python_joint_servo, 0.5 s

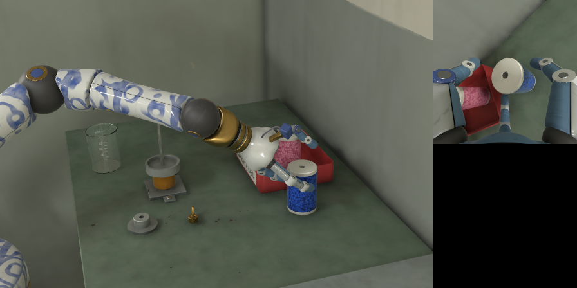R joints 126 -70 104 81 113 42 101, 781 194 90, 78 20 -59, -47 -43 -77, 96, tips 0 -56 147, 49 29 147, -49 28 147. Torso joints 461. Camera 600 -927 706, 1 90 -44, 100 -4 -5
arm.servo_j([2.198, -1.217, 1.817, 1.418, 1.975, 0.740, 1.769])
arm.gripper.move(0.096)
arm.move_thumb(0.000, -0.056, 0.147)
arm.move_index(0.049, 0.029, 0.147)
arm.move_middle(-0.049, 0.028, 0.147)
torso.move(0.461)

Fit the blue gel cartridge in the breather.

arm.servo_j([2.230, -1.241, 1.884, 1.388, 2.016, 0.689, 1.723])
arm.move_index(0.049, 0.028, 0.147)
arm.move_middle(-0.048, 0.028, 0.147)
